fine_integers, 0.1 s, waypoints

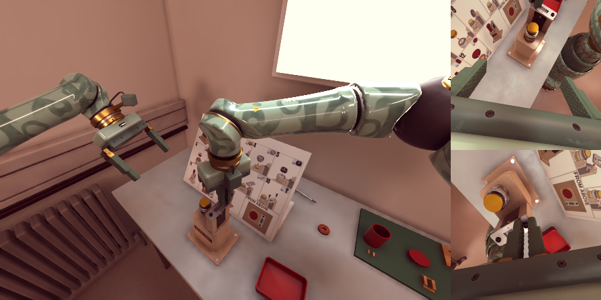R 445 14 192, 0 0 -100, 54 -84 0, 8. L 505 209 260, -19 -62 -76, -96 29 0, 110. Base. Camera 173 3 542, 81 3 -59, 3 -100 0
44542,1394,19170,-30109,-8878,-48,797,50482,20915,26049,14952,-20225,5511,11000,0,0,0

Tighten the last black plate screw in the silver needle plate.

44472,1441,19210,-31400,834,-56,0,50402,20905,26008,15134,-20184,5440,11000,-18,7,0
